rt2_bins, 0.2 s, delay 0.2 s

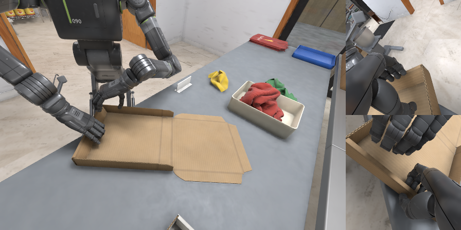R 503 -4 19, -2 -20 -98, 13 97 -20, 15, tips 20 57 115, 23 86 105, 4 89 111, -14 83 105, -30 108 100. L 409 91 74, 1 -16 -99, -1 99 -16, 57, tips 15 -11 124, 21 -82 125, 4 -83 125, -13 -84 122, -27 -86 109. Base. Camera 933 202 526, -69 21 -69, 19 98 11

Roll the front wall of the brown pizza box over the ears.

0 128 128 128 128 128 128 254 128 128 128 128 128 128 128 128 128 128 128 128 128 128 128 128 124 127 127 129 126 104 128 128 128 128 128 128 128 128 128 128 128 128 128 128 128 128 128 128
